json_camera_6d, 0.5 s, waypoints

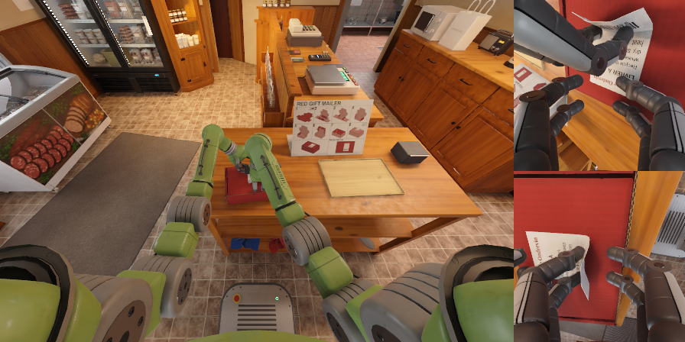R 3 58 768, -1 55 84, 17 82 -54, 25, tips 19 -24 146, 18 17 145, -18 16 145, -18 -28 146. L -14 -26 820, 61 43 67, -78 48 40, 39, tips 19 27 146, 18 -28 147, -18 -28 147, -18 26 147. Base. Head 0 52. Camera 1601, 0 -62 -79
{"right": {"position": [0.003, 0.058, 0.768], "rotation": [0.985, -0.136, 0.103, 0.170, 0.824, -0.540], "gripper": 0.025, "thumb": [0.019, -0.024, 0.146], "index": [0.018, 0.017, 0.145], "middle": [-0.018, 0.016, 0.145], "ring": [-0.018, -0.028, 0.146]}, "left": {"position": [-0.014, -0.026, 0.820], "rotation": [0.152, 0.763, -0.628, -0.780, 0.482, 0.398], "gripper": 0.039, "thumb": [0.019, 0.027, 0.146], "index": [0.018, -0.028, 0.147], "middle": [-0.018, -0.028, 0.147], "ring": [-0.018, 0.026, 0.147]}, "base": [0.000, 0.000, 0.000], "head": [0.000, 0.902]}

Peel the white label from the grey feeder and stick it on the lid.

{"right": {"position": [0.004, 0.072, 0.774], "rotation": [0.985, -0.135, 0.103, 0.170, 0.816, -0.552], "gripper": 0.017, "thumb": [0.019, -0.019, 0.145], "index": [0.018, 0.015, 0.145], "middle": [-0.018, 0.014, 0.145], "ring": [-0.018, -0.018, 0.145]}, "left": {"position": [-0.014, -0.022, 0.824], "rotation": [0.149, 0.762, -0.631, -0.779, 0.483, 0.400], "gripper": 0.046, "thumb": [0.018, 0.034, 0.148], "index": [0.018, -0.028, 0.147], "middle": [-0.018, -0.028, 0.147], "ring": [-0.018, 0.037, 0.149]}, "base": [0.000, 0.000, 0.000], "head": [0.001, 0.902]}
